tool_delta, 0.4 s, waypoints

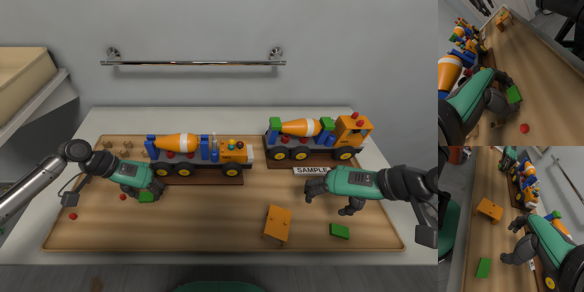R 262 458 199, -1 100 2, -87 -2 50, 61, tips 15 9 124, 24 84 126, 6 85 125, -10 40 66, -22 39 59. L -211 530 256, -1 100 0, -100 -1 -4, 37, tips 15 -21 124, 23 -73 125, 6 -73 125, -10 -41 56, -22 -41 51. Base. Head 0 43. Camera 1294, 0 77 64, 100 0 0

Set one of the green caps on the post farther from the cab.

R508435539503502475500t500500500i500500500m500500500r500500500l500500500 L500500500500500500485t502470491i498517496m500515495r500499499l500499499 B500500500 E500500
